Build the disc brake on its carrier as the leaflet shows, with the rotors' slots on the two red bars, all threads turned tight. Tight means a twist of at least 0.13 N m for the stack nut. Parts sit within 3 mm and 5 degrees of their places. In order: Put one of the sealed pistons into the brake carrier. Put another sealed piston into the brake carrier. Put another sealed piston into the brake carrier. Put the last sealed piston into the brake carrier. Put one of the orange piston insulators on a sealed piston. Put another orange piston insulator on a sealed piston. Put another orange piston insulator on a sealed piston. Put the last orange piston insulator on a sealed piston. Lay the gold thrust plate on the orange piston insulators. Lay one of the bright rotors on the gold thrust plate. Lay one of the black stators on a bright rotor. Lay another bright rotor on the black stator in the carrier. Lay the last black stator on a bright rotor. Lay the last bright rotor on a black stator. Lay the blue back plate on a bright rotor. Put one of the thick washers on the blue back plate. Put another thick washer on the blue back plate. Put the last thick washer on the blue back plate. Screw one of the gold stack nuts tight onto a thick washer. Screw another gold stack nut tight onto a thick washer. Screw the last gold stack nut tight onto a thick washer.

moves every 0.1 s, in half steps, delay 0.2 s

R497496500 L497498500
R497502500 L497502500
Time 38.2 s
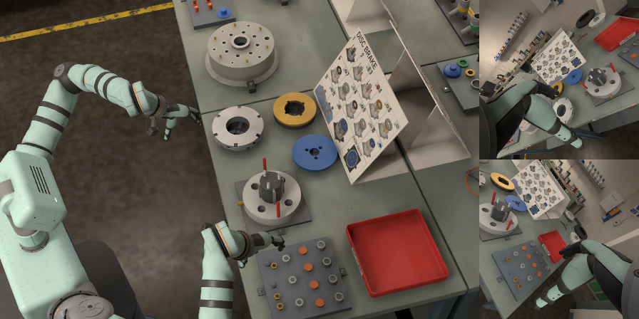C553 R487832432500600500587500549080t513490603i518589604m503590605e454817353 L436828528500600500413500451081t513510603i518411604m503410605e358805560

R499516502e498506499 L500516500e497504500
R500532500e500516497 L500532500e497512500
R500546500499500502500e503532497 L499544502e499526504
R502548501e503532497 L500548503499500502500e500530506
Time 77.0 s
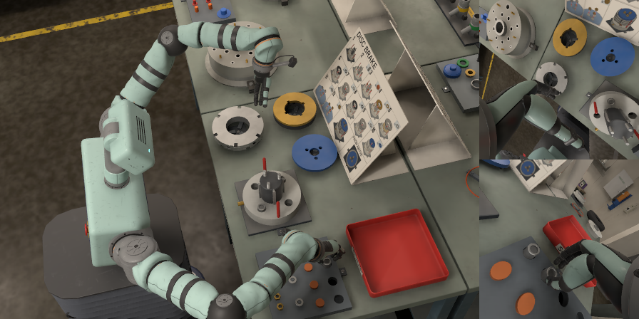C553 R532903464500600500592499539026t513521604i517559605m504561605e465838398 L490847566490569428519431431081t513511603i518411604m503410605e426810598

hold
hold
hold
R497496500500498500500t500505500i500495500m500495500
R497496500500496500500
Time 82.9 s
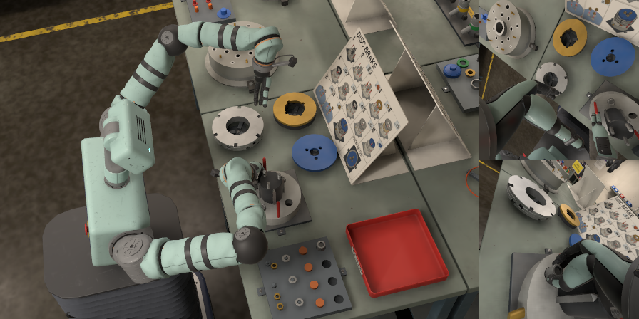C553 R481897529500600500553500585017t513524604i518554605m503555605e479832438 L490847566490569428519431431081t513511603i518411604m503410605e426810598

hold
hold
hold
hold
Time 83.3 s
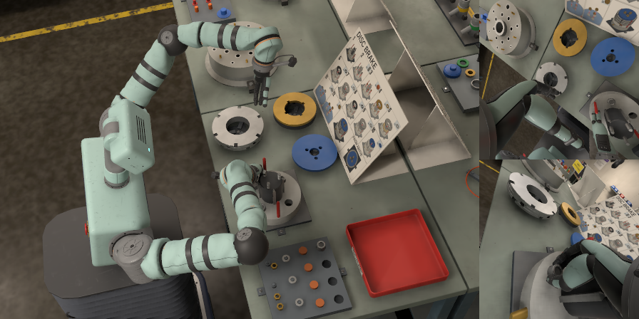C553 R481899529501600500553500585017t513524604i517554605m503555605e480833439 L490847566490569428519431431081t513511603i518411604m503410605e426810598

R497500497500502500500t501504499i500497499m500498499
R497500497500504500500t500501500i500500501m500499500
R498500499500506500500t500499500i500501500m500501500
R498498499t500499500i500502500m500502500
R497488497500502500500t500498500i500503500m500503500
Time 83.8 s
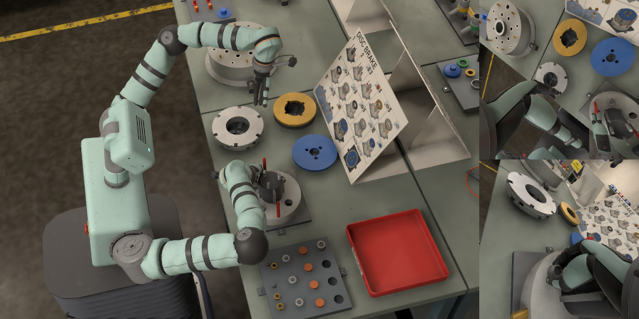C553 R481899529501600500555499584019t513523604i517554606m503555605e480833439 L490847566490569428519431431081t513511603i518411604m503410605e426810598

R497472497t500498500i500504500m500503500
R498446499t500494500i500507500m500505500
R498424499t500495500
R501410493500502500500
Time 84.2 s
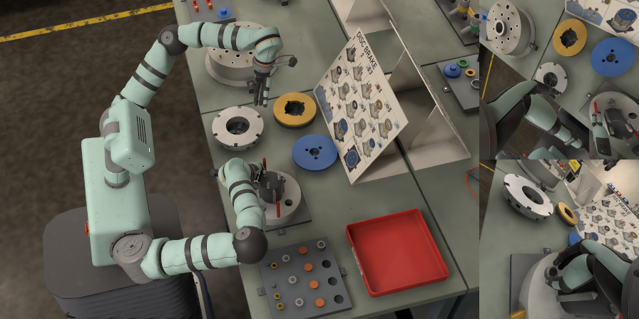C553 R481895529500600500556500583024t513521604i517558605m503559605e479832438 L490847566490569428519431431081t513511603i518411604m503410605e426810598

R509404487500504500500
R525416471500510500500
R539438455500514500500
R557462438499520502500
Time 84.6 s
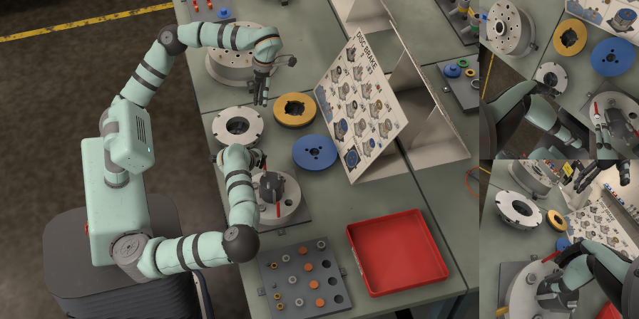C553 R483876527501600501558499581033t513517604i517563605m503562605e475822435 L490847566490569428519431431081t513511603i518411604m503410605e426810598

R570480423499524502500
R576494415500526500500
R578504414498528499500
R577516418498526499500
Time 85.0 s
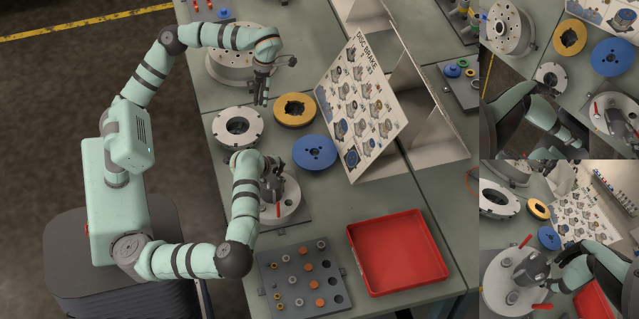C553 R496869512500600501570500571033t513517604i517563605m503562605e471820423 L490847566490569428519431431081t513511603i518411604m503410605e426810598

R571530424498524499500
R566550427498524499500e498526472
R562564432500522500500e501528477
R555572439501520498500
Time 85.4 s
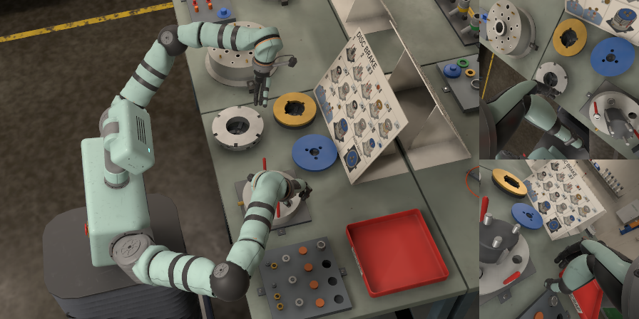C553 R513875494500600500583500556033t513517604i517563605m503562605e468824412 L490847566490569428519431431081t513511603i518411604m503410605e426810598

R550576445500518497500
R540570458498514499500
R530554468498512499500
R517538480
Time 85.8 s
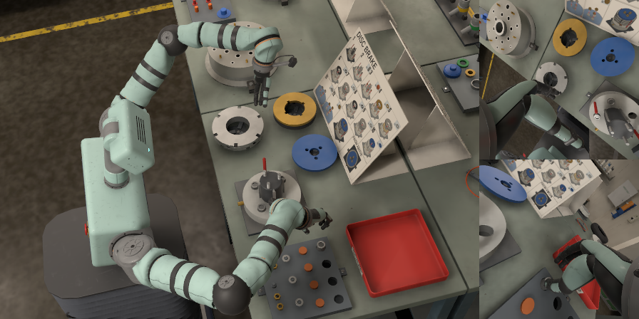C553 R525892481500600500590500543033t513517604i517563605m503562605e469831407 L490847566490569428519431431081t513511603i518411604m503410605e426809598

R506522490
R500508497501502498500
hold
hold
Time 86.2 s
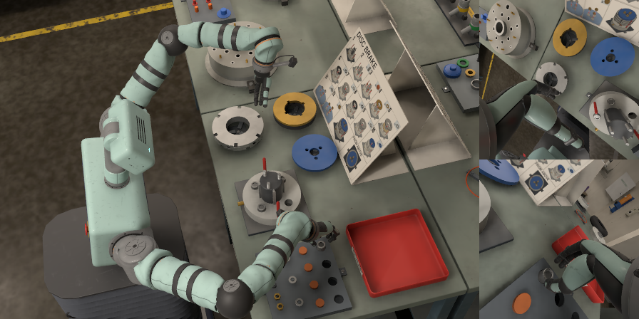C553 R529900477500600500592500540033t513517604i517563605m503562605e470836406 L490847566490569428519431431081t513511603i518411604m503410605e426809598

hold
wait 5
R497502500t500502500i500498500m500499500
R497510500t500506499i500496499m500498499
R497518500t500501500i500499500m500499500
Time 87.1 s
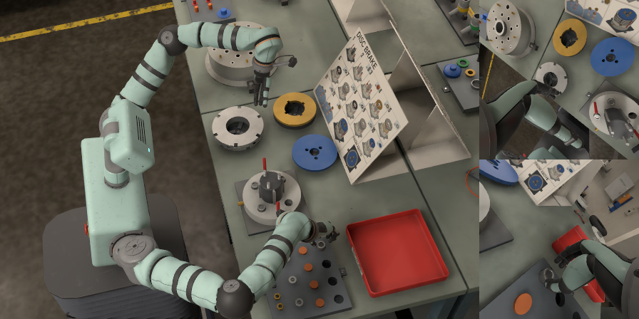C553 R529900477500600501592499539033t513517604i517563605m503562605e470836406 L490847566490569428519431431081t513511603i518411604m503410605e426809598

R496520499t500504500i500497500m500498500
R496516499t500499500i501500500m501500500
R497510500t500504500i500497500m500498500
Rt500498500i500501500m500500501
